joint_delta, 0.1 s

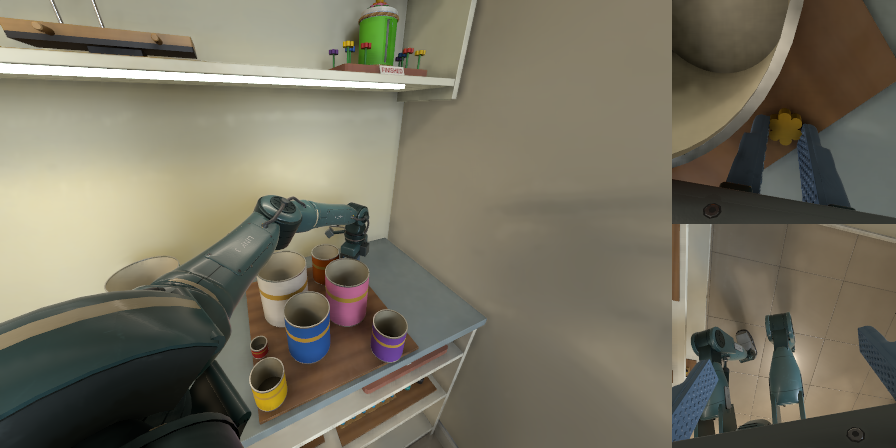R joints 131 52 -103 115 -59 98 -118, 361 -208 302, 0 0 -100, 0 -100 0, 110. L joints 90 36 -120 40 -67 72 -77, 598 414 24, 0 0 -100, 98 21 0, 24. Torso joints 265. Base. Head 41 27. Camera 98 60 510, 67 58 -45, 66 -76 0

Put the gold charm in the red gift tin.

R500500500500500500500500 L509504499508498506504496 B500500500 E500500
